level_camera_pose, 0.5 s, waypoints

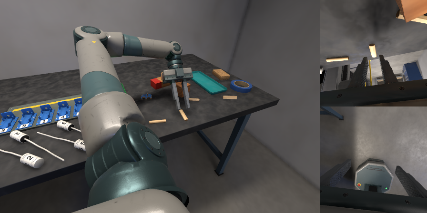R 417 285 127, 0 100 0, 31 0 -95, 128. L 99 378 506, 17 71 -68, 97 1 24, 33. Camera 1272, 0 60 80, 100 0 0
R604571282500600500531500405128 L525595377517571432597501524033

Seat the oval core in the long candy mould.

L525601376517570431597500524033
